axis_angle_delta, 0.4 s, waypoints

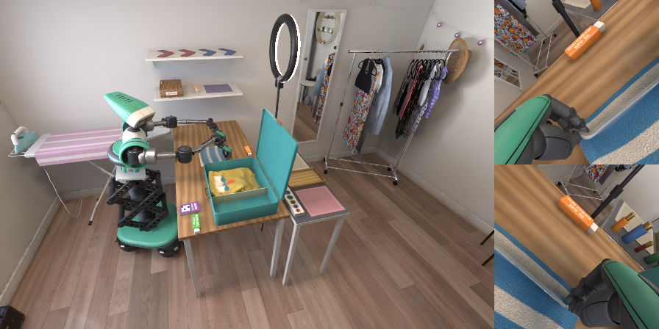R 702 -43 826, -13 1 -99, 99 0 -13, 0, tips 14 44 124, 22 52 126, 1 50 126, -13 47 121, -28 48 109. L 725 200 826, -12 2 -99, -97 20 12, 0, tips 14 -53 120, 27 -54 125, 5 -60 126, -12 -47 119, -27 -53 109. Base. Camera 258 -1596 1895, 31 76 -58, 93 -37 2

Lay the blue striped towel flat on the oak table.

right position: 0.2 -0.1 -0.2; rotation: -0.03 -0.99 0.16 0.4; thumb: 0.7 3.6 -2.2; index: -0.4 -2.6 -1.4; middle: 0.4 -1.3 -0.7; ring: 0.0 0.0 0.0; little: 0.0 0.0 0.0
left position: 0.2 -0.1 -0.2; rotation: 0.30 -0.92 0.25 0.2; thumb: 0.7 -2.6 -1.7; index: -0.8 1.7 -0.9; middle: 0.0 1.2 -0.6; ring: 0.0 0.0 0.0; little: -0.1 -0.1 0.0
base: 0.0 0.0 0.0
